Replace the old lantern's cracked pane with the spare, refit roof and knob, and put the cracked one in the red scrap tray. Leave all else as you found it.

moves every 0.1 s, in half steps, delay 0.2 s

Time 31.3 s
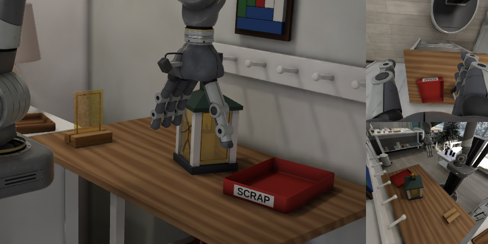C515 R511581546500600500433500575152t500408676i530590678m500590678r470590678e418478557

hold
Ri500503499r500503499
Ri500513494r500513494
Ri500520490r500520490
Ri500527483r500527483
Ri500521485r500521485
Ri500514489r500514489
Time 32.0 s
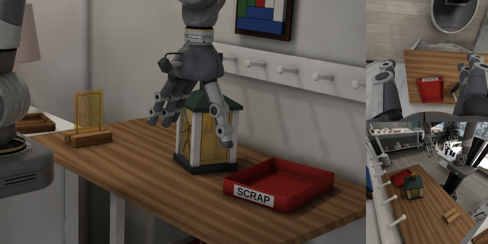C515 R511581546500600500433500575152t500407676i530614665m500590678r470614665e418478557

Ri500507494r500507494
hold
Rt500501500m500499500
R500498510500500497500t500509500m500491500
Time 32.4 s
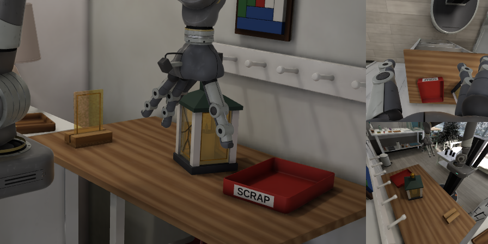C515 R511581546500600500433500575152t500408676i530624657m500590678r470624657e418478557

R502494527499502492500t500512500m500488500
R501490547500508484500t500511499m500489499
R502486562502514478500t500509499m500490499
R504486569504520475500t500507500m500489500
R504486569507524478500t500507500m500488500
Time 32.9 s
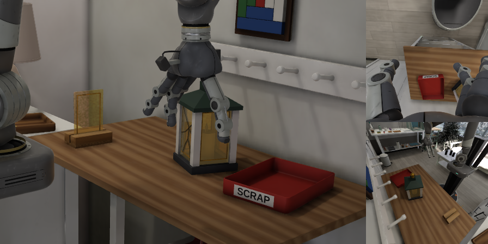C515 R511580553509600499437506577134t500420676i530624657m500576678r470624657e411478559

R504486569512524479500t500507500m500488500
R503488571513526480500t500507500m500488500
R503486571516526482500t500508500m500488500
R506486573518526484500t500508499m500488500
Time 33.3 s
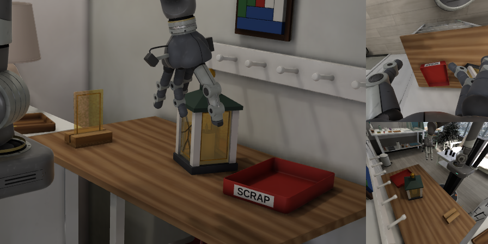C515 R513576569526597502454510588111t500428676i530624657m500562678r470624657e401477562

R506488573520526488500t500509500m500488500
R508486575522526492500t500509500m500488500
R508484577522526494500t500510500m500488500
R507486579522526497500t500510500m500489500
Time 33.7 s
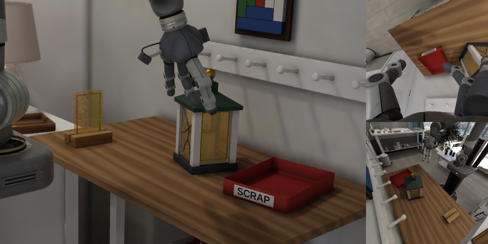C515 R514573586537592508474502597088t500437676i530624657m500548678r470624657e396478564

R508486580523526500500t500510500m500495500
R508484580522526504500t500510500m500496500
R510484581521528509500t500511500
R510486581517528514500t500512500
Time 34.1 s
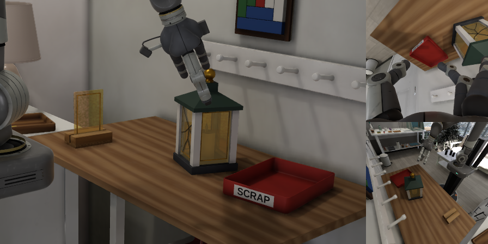C515 R516570604540590515496485599066t500448676i530624657m500537678r470624657e399478564

R510484581515526517500t500501500m500498500
R510484579512526517500t500507499i500497503m500486497r500497503
R510484579508528519500t500505500i500501500m500501500r500501500
R510486579507528521500t500509498i500498501m500492498r500498501
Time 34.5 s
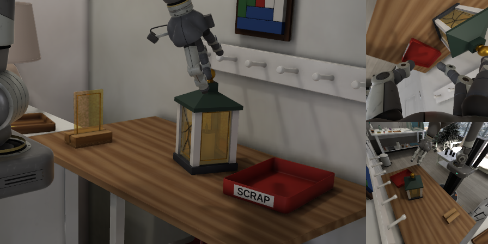C515 R518566624533593518522474594052t500457676i530624657m500532678r470624657e412478564

R511486577503526522500t500503500i500501499m500507501r500501499e593520507
R509486573500526523500i500502498r500502498
R510486571497526520500
R509486573494526521500
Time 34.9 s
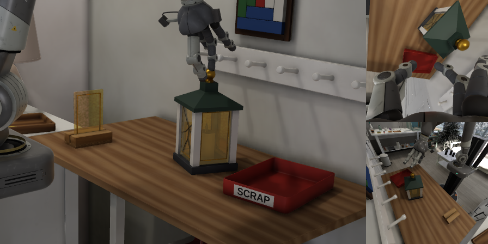C515 R520563639522596515543477587044t500463675i530621660m500531677r470621660e433482567

R510488571491522521500
R511490567490516520500
R508492557490510515500
R505492545491504511500
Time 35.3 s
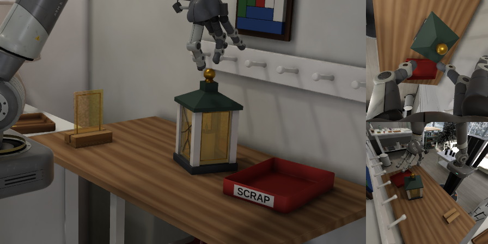C515 R522560655508600506561491578049t500462676i530623659m500535678r470623659e452493580

R502494530495502506500
R502498514498500503500
hold
hold
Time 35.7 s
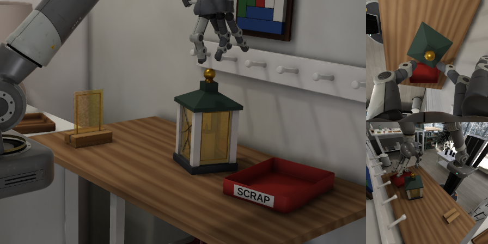C515 R523559664500600500565500576049t500463676i530623659m500535678r470623659e459500589

hold
hold
R500500500
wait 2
R500500500500532500500
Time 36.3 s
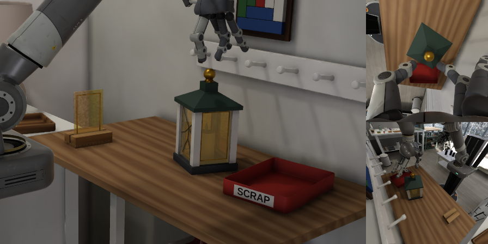C515 R523559664500600500565500576049t500463676i530623659m500535678r470623659e459500589

R500500500500566500500
R500500500500584500500
R500500500500592500500
R500498500500596500500e495498503
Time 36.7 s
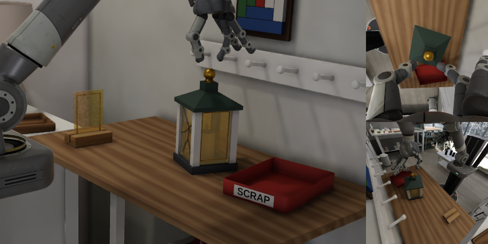C515 R523559664500600500590500543049t500463676i530623659m500535678r470623658e457500591

R500498500500598500500
R500500500500598500500
R499500502500598500500
R498500499500598500500
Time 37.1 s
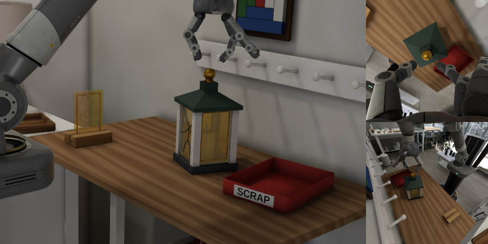C515 R523559664500600500595500469049t500463676i530623658m500535678r470623658e455499592

R498500499500598500500
R500500500500596500500
R502500501500596500500e495500506
R500500500500598500500
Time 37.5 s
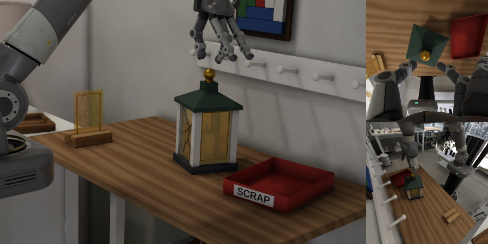C515 R522559664500600500547500412049t500463676i530623658m500535678r470623658e453499594

R501500498498598499500
R500498500500598500500
R500500500500598500500
R500500500500596500500
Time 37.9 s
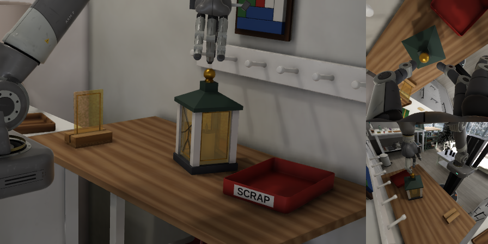C515 R523559664500600500473500404049t500463676i530623658m500535678r470623658e451498596

R500500500500596500500e495500506
R500500500500594500500
R501500498500586500500
R500500500500568500500
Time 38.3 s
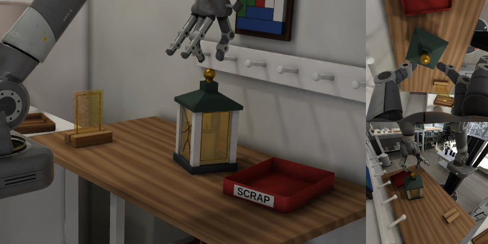C515 R523559664500600500415500448049t500463676i530623658m500535678r470623658e449498598

R498500499499542502500e483502522
R500500500500520500500e478502528
hold
R500500500500502500500
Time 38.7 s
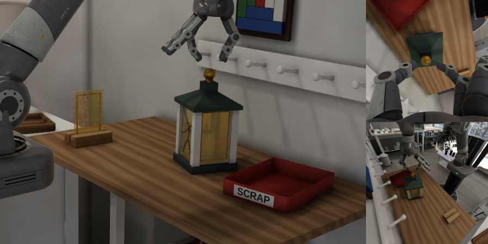C515 R523559664500600500402500482049t500463676i530623658m500535678r470623658e446498602

hold
hold
hold
R499510504e493502512
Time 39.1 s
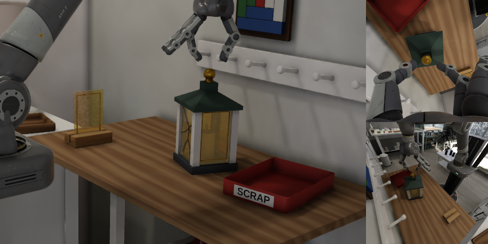C515 R523559664500600500401500483049t500463676i530623658m500535678r470623658e446499603

R501522508498500499500e488506521
R500534510e487508523
R499540507e487506520
R500538503e488504516
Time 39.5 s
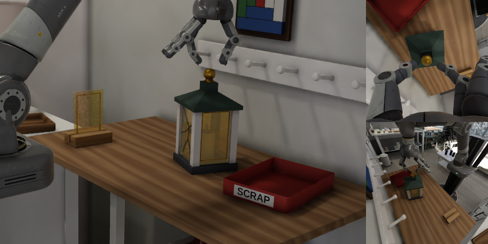C515 R523564666500600500401500483049t500463676i530623658m500535678r470623658e444500606

R500530500e490502513
R500524500e493502509
R500516500e495502506
R501508498
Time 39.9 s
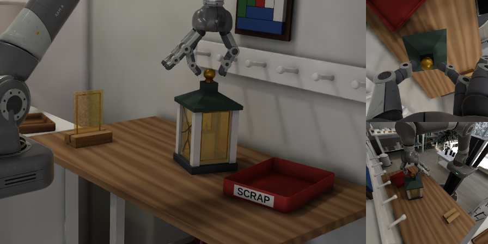C515 R523571666500600500401500483049t500463676i530623658m500535678r470623658e442501609

hold
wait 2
Rt500504500i500502498m500496500r500502498
Rt500512500m500489500
Rt500505500m500497500
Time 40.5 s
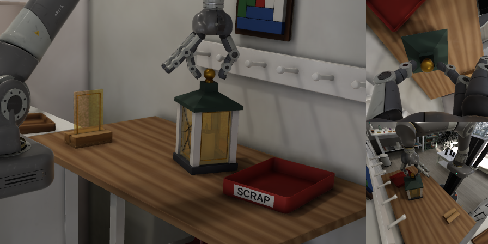C515 R523572666500600500401500483048t500463676i530623659m500534678r470623659e441501610

Rt500508498i500500499m500489497r500500499
Rt500503500i500502498m500497500r500502498
Rt500504501m500501501
R500500500t500504500m500494499
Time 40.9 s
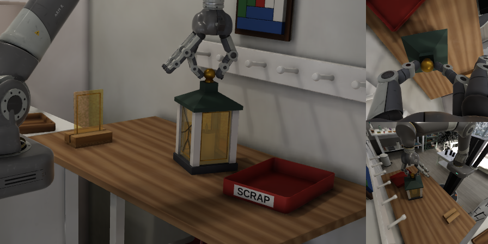C515 R523572666500600500401500483032t500472676i530620661m500527678r470620661e441501610

Rt500515495i500501499m500475491r500501499
Rt500525489i500496503m500461481r500496503
Ri500493506r500493506
R500500500500496500500t500524490i500493505m500463483r500493505
R500498500500476500500t500523491i500495503m500464484r500495503
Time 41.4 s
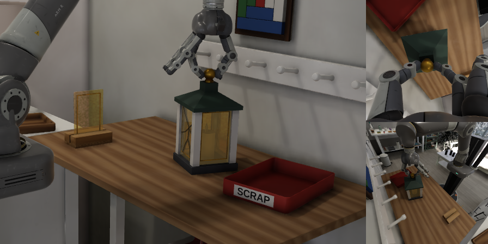C515 R523572666500600500401500483027t500474675i530615665m500524677r470615665e441501610

R500498500500454500500i500496503m500465484r500496503
R500500500500438500500t500522491i500493504m500466485r500493504
R500500500500428500500t500522492
R500498500500432500500i500497502r500497502
